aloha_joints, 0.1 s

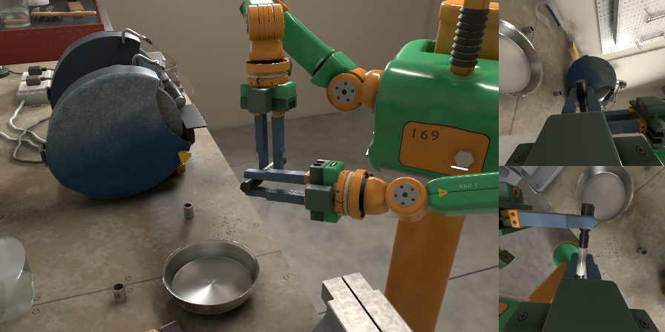R joints 10 124 13 119 132 -82 31, 286 -247 156, 14 13 -98, -1 -99 -13, 15. L joints 96 2 -107 84 52 12 125, 351 -248 160, 2 -99 -14, -16 -14 98, 16. Torso joints 736. Camera 911 26 544, -78 -39 -49, -45 89 0
[1.674, 0.030, -1.874, 1.462, 0.901, 0.208, 2.181, 0.20, 0.175, 2.156, 0.220, 2.071, 2.310, -1.428, 0.546, 0.18, 0.736]

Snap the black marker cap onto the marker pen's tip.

[1.643, 0.048, -1.836, 1.508, 0.899, 0.160, 2.144, 0.00, 0.175, 2.156, 0.220, 2.071, 2.309, -1.428, 0.546, 0.00, 0.736]
